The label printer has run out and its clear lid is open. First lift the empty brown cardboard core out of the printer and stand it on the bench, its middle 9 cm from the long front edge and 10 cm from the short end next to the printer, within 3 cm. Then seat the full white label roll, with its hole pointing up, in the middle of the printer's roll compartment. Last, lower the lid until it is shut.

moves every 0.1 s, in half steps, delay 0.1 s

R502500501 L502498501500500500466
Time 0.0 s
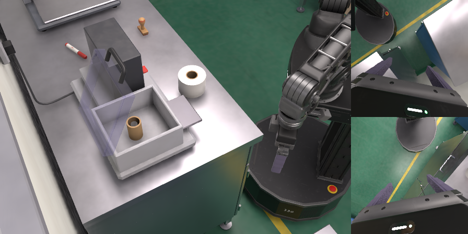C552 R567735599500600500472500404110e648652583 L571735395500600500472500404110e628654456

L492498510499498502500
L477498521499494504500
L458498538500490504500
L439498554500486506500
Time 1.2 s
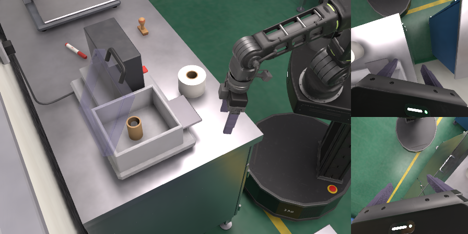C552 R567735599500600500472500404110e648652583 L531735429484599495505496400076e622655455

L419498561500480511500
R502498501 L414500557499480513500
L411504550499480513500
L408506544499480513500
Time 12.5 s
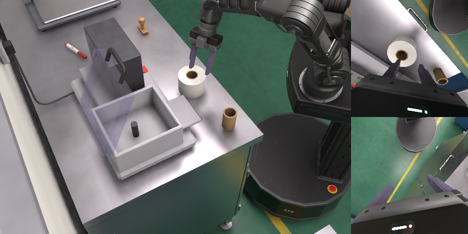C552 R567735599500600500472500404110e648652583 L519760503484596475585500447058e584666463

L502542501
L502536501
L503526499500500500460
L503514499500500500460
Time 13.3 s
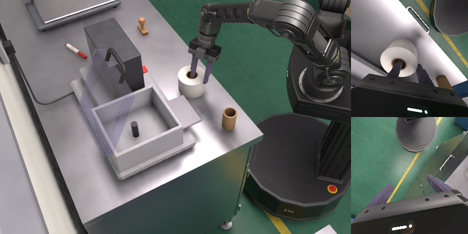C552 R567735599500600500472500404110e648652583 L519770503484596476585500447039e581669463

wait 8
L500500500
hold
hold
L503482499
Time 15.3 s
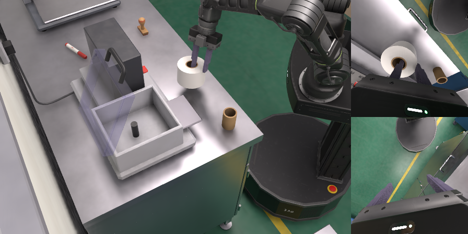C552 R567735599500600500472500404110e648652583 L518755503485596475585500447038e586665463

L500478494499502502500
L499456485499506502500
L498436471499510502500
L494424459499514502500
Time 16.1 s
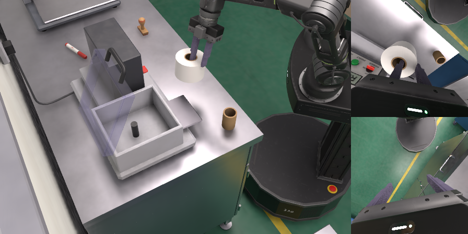C552 R567735599500600500472500404110e648652583 L515733488479595478574501433037e602658457

L475466409497524503500
L469478407497524503500
L457484411497522503500
L446488417499518504500
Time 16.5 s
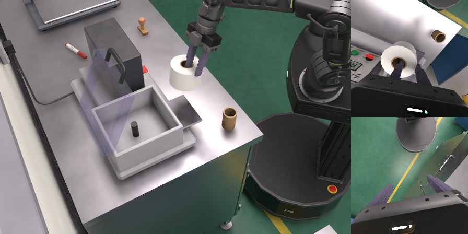C552 R567735599500600500472500404110e648652583 L509728468474595480560500420037e606658454

L437492425499514504500
L430494431499510504500
L423494439499508502500e434536482
L419498442499506502500e426546481
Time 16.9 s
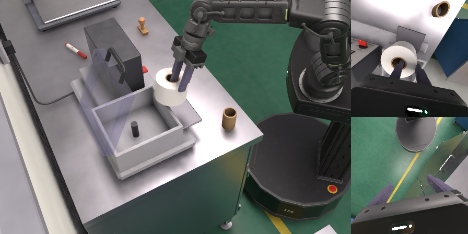C552 R567735599500600500472500404110e648652583 L494726452471594482552500414037e595663451

L419502442499504504500
L424504448499504504500
L431514457
L440526467499502504500
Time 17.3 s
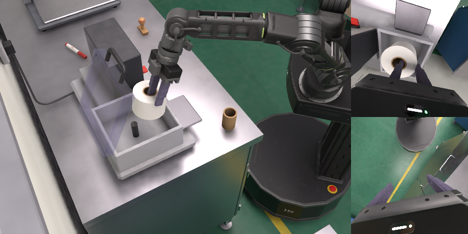C552 R566735599500600500472500404110e648652583 L476728439471594483549500413037e579676450

L455526477
L471520487
L489508496
L499500502
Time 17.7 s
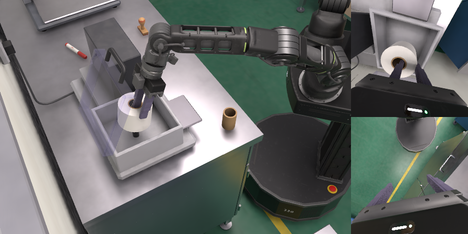C552 R566735599500600500472500404110e649652583 L467735434470594483548499412037e572683450

L503494503502500501500
hold
hold
hold
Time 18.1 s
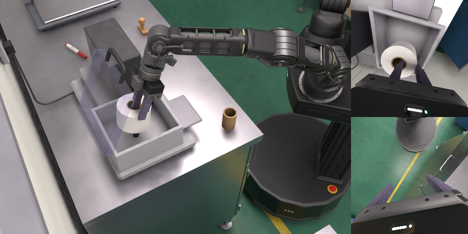C552 R566735599500600500472500404110e648652583 L467735434470594483548500412037e571683450

hold
hold
L503492503
hold
hold
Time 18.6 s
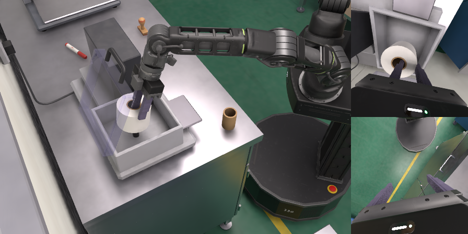C552 R566735599500600500472500404110e648652583 L467734434470594483548500412037e571683451

hold
L503510503
L502524505
L503530503502500501500
L502530501503502499500
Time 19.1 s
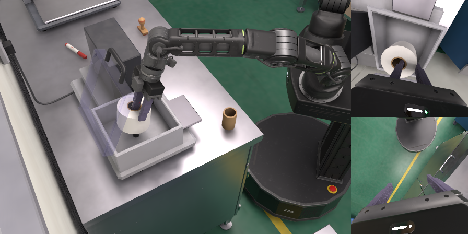C552 R566735599500600500472500404110e648652583 L467738435470594483548500412037e572683450

L501536498503502497500
L499542497506500496500
L497544497506500496500
L497540497505500498500
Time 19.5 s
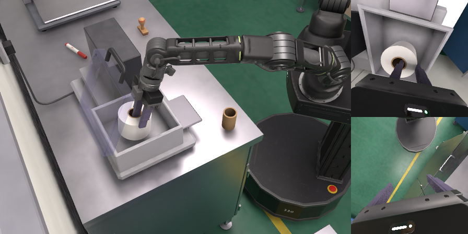C552 R566735599500600500472500404110e648652583 L466748434473595487548501412037e569687449

L496530499
L496520499501500498518
L500510500
L502506501
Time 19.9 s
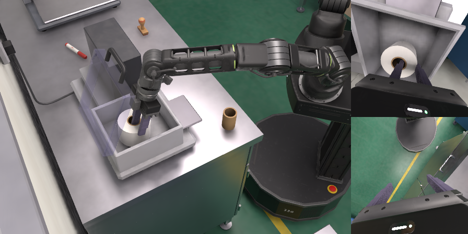C552 R567735599500600500472500404110e648652583 L465754433475596488548502412037e566691449

hold
hold
hold
hold
hold
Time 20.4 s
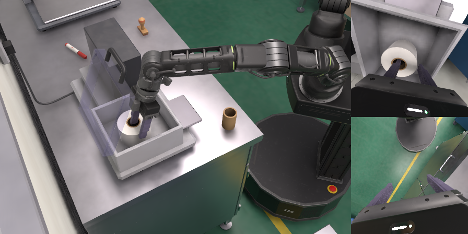C552 R567735599500600500472500404110e648652583 L465755433475596488548502412055e567691448

hold
L502498501
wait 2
L504498500
hold
L502498501
L501496503499500502500
L505478504497500507500
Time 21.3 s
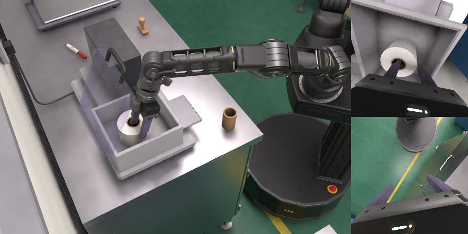C552 R567735599500600500472500404110e648652583 L465756433475596488548502412055e567691448

L511456504494502511490
L520436510489508513500
L528428517484514513500
L535432522481520506500e551448500
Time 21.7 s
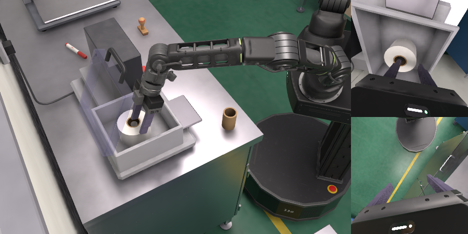C552 R567735599500600500472500404110e648652583 L467746435466593483544500410055e577678448

L538446525480526497500
L536454524481528495500
L535454526481530495500
L536454524481530493500
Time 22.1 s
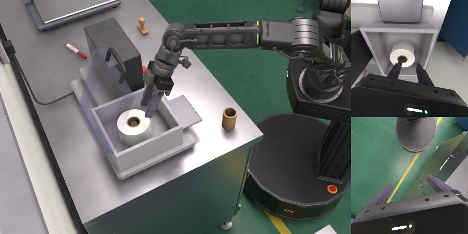C552 R567735599500600500472500404110e648652583 L475734440462590477525486404045e586670449

L536456524481528493500
L532456523479528492500
L526454521479528494500
L519450518481528495500
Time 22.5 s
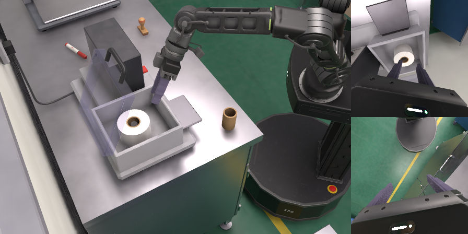C552 R567735599500600500472500404110e648652583 L481724445461587471503470405045e593665451

L515448512481528495500
L507446509480528497500
L502446507480528497500
L494444504480530497500
